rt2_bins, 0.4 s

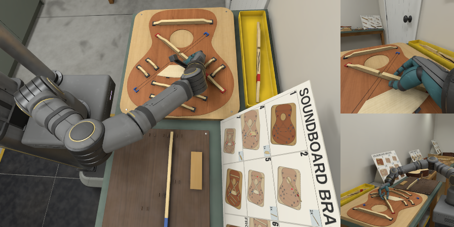R 480 228 12, -50 49 -71, 71 70 -2, 8, tips 12 25 105, 13 54 105, 5 37 61. Base. Camera 506 -247 641, -11 38 -92, 99 6 -10

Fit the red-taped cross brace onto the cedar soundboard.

0 128 125 145 128 128 126 216 128 124 128 129 132 128 128 128 128 128 128 128
